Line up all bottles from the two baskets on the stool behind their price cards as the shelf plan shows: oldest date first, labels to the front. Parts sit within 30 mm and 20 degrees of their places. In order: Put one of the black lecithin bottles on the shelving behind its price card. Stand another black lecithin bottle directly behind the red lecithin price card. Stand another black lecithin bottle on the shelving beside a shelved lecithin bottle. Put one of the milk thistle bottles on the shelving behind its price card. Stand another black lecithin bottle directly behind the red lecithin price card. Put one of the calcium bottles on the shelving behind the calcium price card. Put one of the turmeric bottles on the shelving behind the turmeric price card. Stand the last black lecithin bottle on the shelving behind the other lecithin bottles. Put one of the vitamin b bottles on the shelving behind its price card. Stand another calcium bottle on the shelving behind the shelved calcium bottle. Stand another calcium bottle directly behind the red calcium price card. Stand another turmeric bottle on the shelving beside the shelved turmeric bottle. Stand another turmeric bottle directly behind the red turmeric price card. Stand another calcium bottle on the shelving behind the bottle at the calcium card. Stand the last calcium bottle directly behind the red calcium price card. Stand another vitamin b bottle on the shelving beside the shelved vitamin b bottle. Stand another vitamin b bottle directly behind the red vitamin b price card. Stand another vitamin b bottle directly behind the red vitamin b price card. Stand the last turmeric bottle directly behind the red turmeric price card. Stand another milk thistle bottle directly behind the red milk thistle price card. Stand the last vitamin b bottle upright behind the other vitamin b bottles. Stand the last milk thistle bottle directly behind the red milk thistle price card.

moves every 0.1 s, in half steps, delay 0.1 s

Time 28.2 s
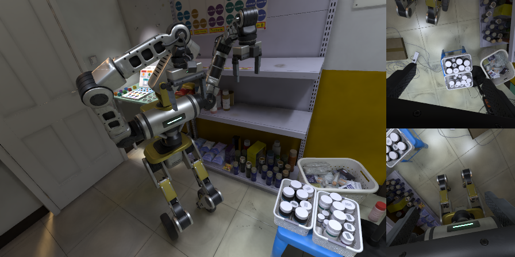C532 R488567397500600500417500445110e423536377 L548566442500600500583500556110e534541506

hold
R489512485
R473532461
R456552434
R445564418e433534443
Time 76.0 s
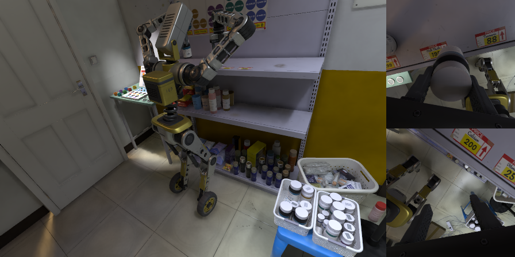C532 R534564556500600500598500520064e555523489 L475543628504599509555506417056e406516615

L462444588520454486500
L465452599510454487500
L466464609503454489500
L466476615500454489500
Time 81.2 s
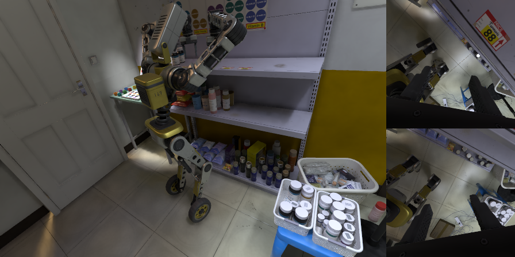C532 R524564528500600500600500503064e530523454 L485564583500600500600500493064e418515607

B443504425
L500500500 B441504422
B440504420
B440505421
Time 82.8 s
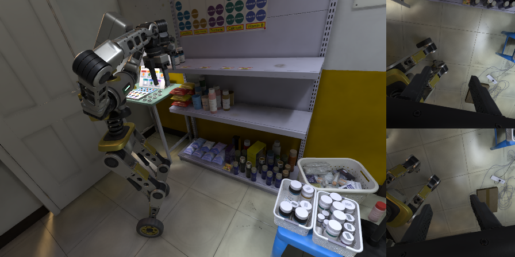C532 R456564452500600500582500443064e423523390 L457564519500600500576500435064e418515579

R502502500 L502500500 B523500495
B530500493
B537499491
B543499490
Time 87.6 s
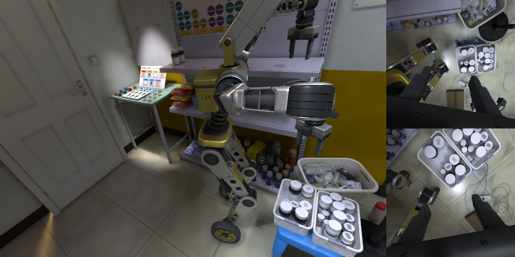C532 R600644398499600500543501410070e562560346 L616564475500600500558500418064e592515543

R505628482499512498500e514594498
R504626480499512498500
R504628480500512500500
R506628479499512498500e506584515
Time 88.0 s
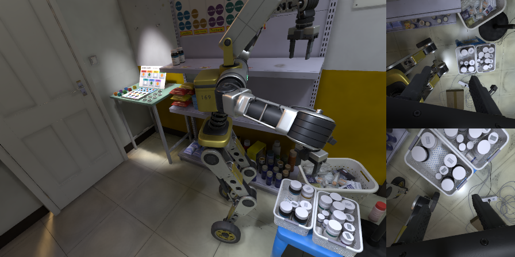C532 R601671394499600500535500406070e565578347 L616564475500600500558500418064e592515543

R507628481499514498500e504588520
R504626480499514498500e509582529
R506626479499512498500e511578536
R506624479500512500500e509578543
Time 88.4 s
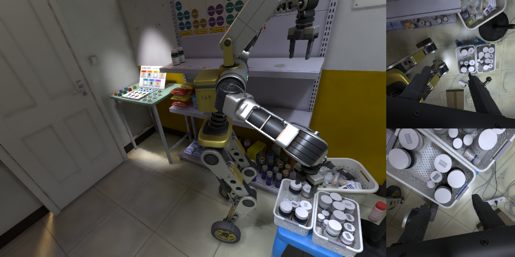C532 R602699390500600500526500403070e566596353 L616564475500600500558500418064e592515543

R506610484500510500500e507572546
R505588488499508498500e502560543
R504550493e499534525
R503516497
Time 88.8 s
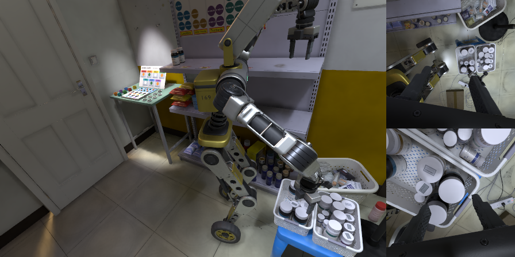C532 R602720387499600500520500402070e567607361 L616564475500600500558500418064e592515543

hold
hold
hold
R504524499500502500500
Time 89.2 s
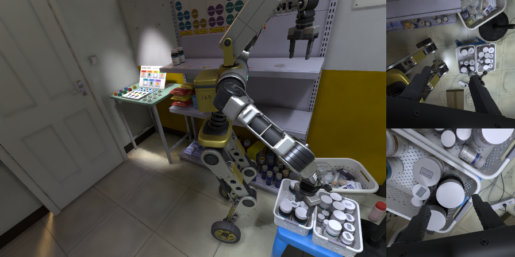C532 R603722387500600500519500402070e567609362 L616564475500600500558500418064e592515543

R504548501
R503558503
R502556499
R500546500
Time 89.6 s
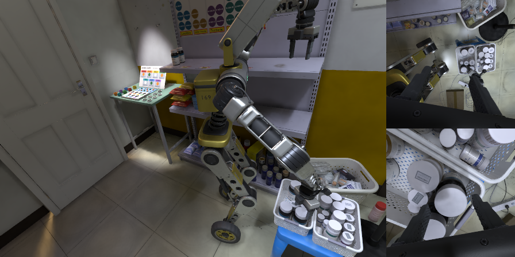C532 R603731387500600500519500402070e566618370 L616564475500600500558500418064e592515543

R498534501
R502518499
hold
hold
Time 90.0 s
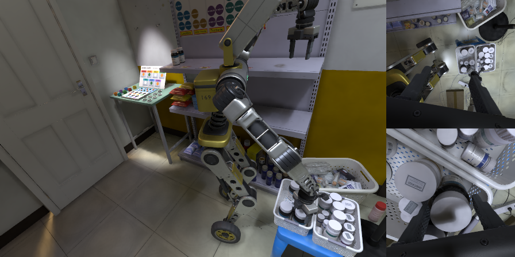C532 R603737387500600500519500402070e565622375 L616564475500600500558500418064e592515543

hold
R500500500500500500460
R500500500500500500460
R500500500500500500460
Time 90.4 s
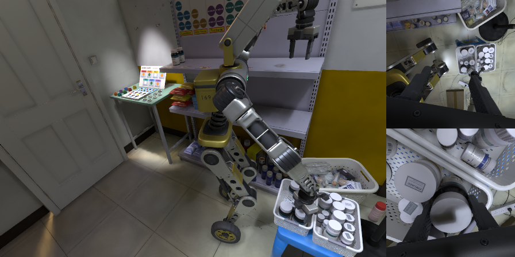C532 R603737387500600500519500402058e565622375 L616564475500600500558500418064e592515543

R500500500500500500490
R500486500500500500490
R500458500500500500490e511460459
R500424500e512432436
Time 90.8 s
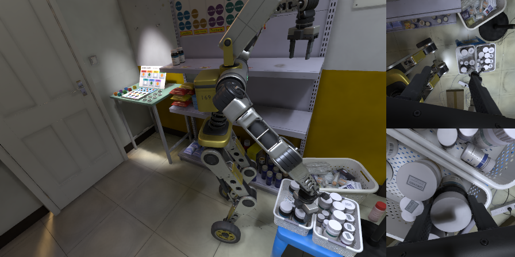C532 R603734387500600500519500402057e566618371 L616564475500600500558500418064e592515543

R499392498e506414423
R500372500e496406424
R500366500e490406432
R499366502e485414444
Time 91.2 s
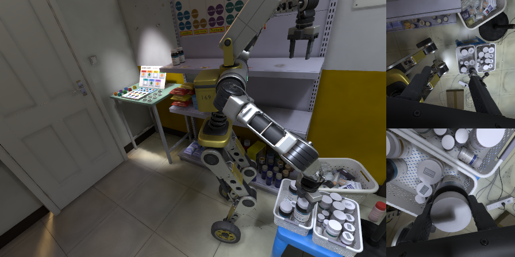C532 R603708387500600500519500402056e567599355 L616564475500600500558500418064e592515543

R498366507e479418452
R499364511e478422461
R496364514e478428469
R497366518e477428473
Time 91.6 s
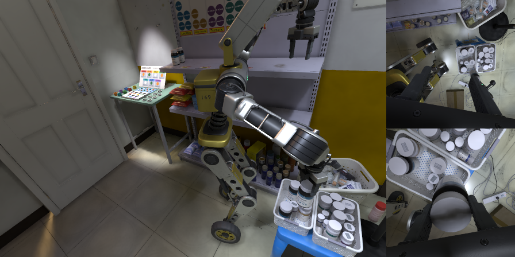C532 R602680389500600500519500402056e562583346 L616564475500600500558500418064e592515543

R496366520e480434481
R496366522e478438483
R495366525e480440489
R495366525e486440496
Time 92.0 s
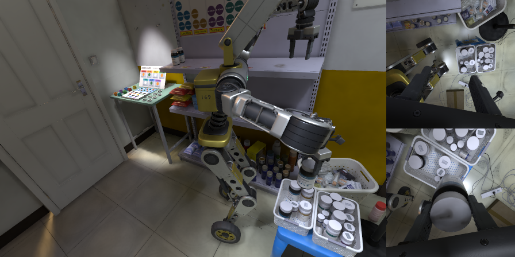C532 R601651393500600500519500402056e557569343 L616564475500600500558500418064e592515543

R495366525e487440500
R495366526
R493368527
R495366526
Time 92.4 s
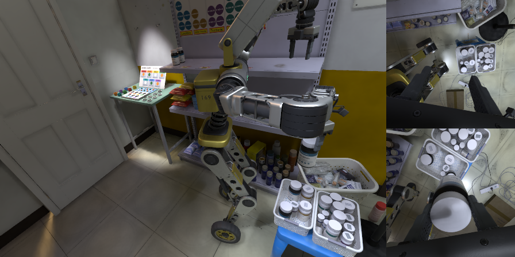C532 R600623398500600500518500402056e555557343 L616564475500600500558500418064e592515543

R495366526e496440514
R495366526e497438518
R495366525e498440521
R495366525e499442523
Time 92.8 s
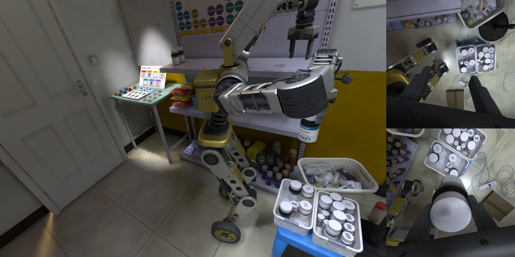C532 R599595403500600500518500402056e554544347 L616564475500600500558500418064e592515543

R495368526e503442530
R495376525e501444533
R496390522e501452531
R496422516e501466523
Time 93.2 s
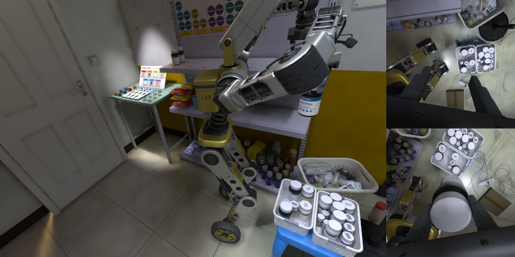C532 R597568408500600500519500402056e555533354 L616564475500600500558500418064e592515543

R498464507
hold
R502500499
hold
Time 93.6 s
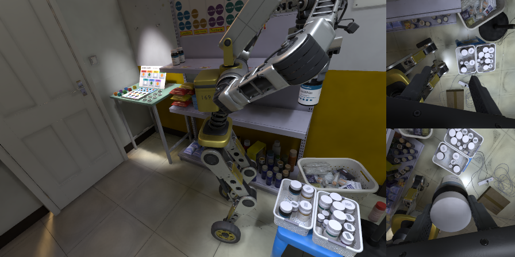C532 R597564409500600500519500402056e555531355 L616564475500600500558500418064e592515543

B498500497
B493500487
B485500472
R496498499501500497500 B477501458
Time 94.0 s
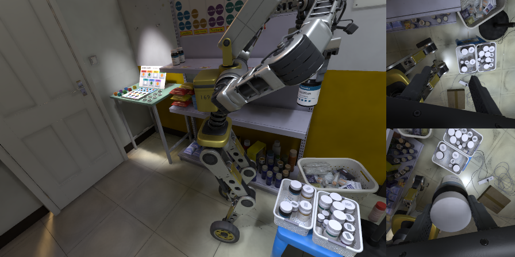C532 R594564408499600500516500401056e552531355 L614564473499600500556500417064e592515542

B471502446
R496498500 L497498499 B466502436
L499500498 B463502430
R497498499 B462502427
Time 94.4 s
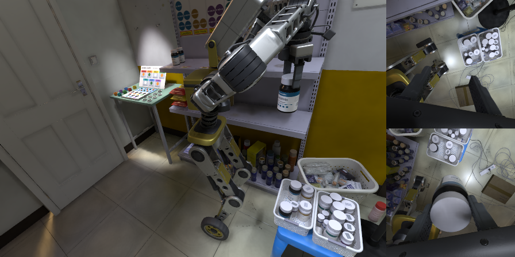C532 R567564401501600500497500400056e514531357 L600564460499600500539500408064e592515532

B462503426
B463503429
B466502436
B471501445
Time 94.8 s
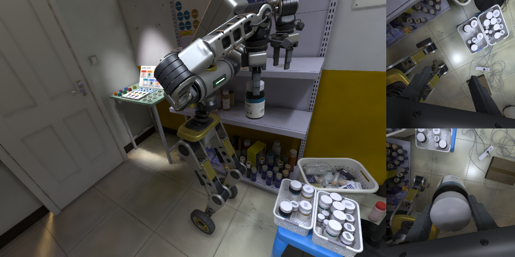C532 R541564399501600500478500402056e484531364 L584564451500600500521500402064e590515524

B477501456
B484501470
L504500501 B492500485
R506500500 B503500491
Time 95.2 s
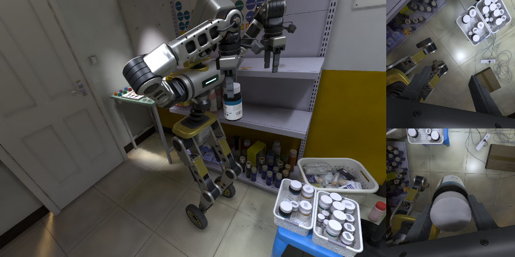C532 R524564401501600500466500406056e460531375 L573564448500600500509500400064e588515518

L503502500 B517500484
L503502497 B531499468
B544498453
R498500496 B554497443
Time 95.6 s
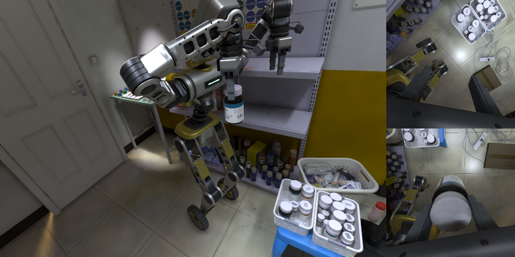C532 R525564392501600500460500408056e460531372 L577564436500600500502500400064e594515509

B558497439
B557497440
R498498499 L497500501 B551497446
R497498501 B541498457
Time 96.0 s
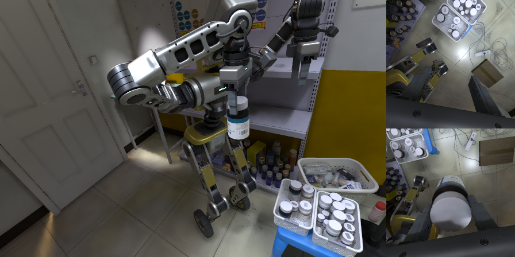C532 R523564366501600500443500418056e454531358 L583564398500600500483500402064e614515463

B527499471
B511500487
R501496507 L501498507
hold
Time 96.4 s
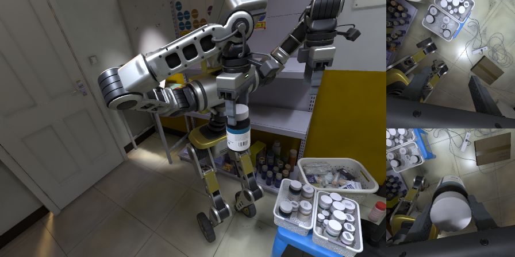C532 R521564359501600500439500421056e452531355 L583564388500600501477500403064e618515451

hold
hold
hold
hold
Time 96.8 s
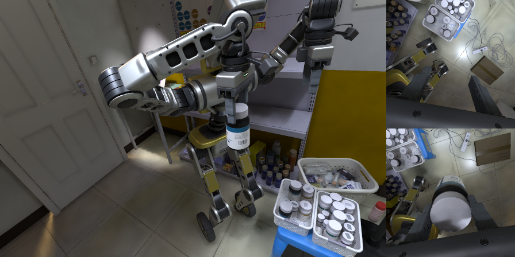C532 R522564359501600500439500421056e453531355 L583564389500600500477500403064e618515452

R500498500500524500500 L507536503500500500504
R500500500500546500500 L516576503e538536494
R502498501500554500500 L522608504e547550489
R502498501500556500500 L524622505e542548491
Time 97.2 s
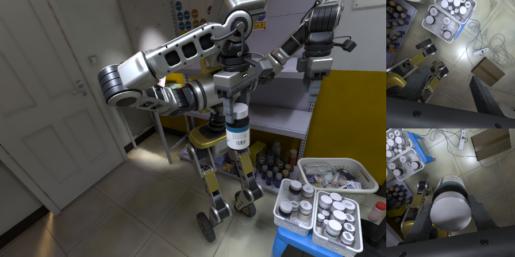C532 R522564359501600500420500440056e452529356 L586578390500600500477500403068e624521450

R500498500500556500500 L525628507500502500500e535544492
R498498499500556500500 L525626507e532542488
R500500500501556498500 L525626507e537558482
R500500500501552498500 L525628507e539572478
